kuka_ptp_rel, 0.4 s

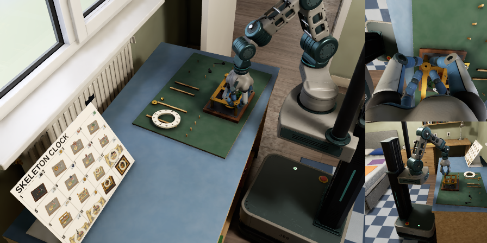R joints 65 -115 19 117 1 44 88, 371 112 111, 0 0 -100, 78 -63 0, 31, tips 0 -25 157, 25 0 157, 0 25 158, -25 0 158. Torso joints 524. Base. Camera -13 1253 1139, 35 -62 -70, -87 -49 0

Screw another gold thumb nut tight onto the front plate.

PTP_REL {A1 -1.73, A2 1.57, A3 -0.41, A4 0.79, A5 -0.18, A6 -0.25, A7 -44.38}
GRIP(31.1)
SET_index({index_x 0.9, index_y 0.0, index_z -0.1})
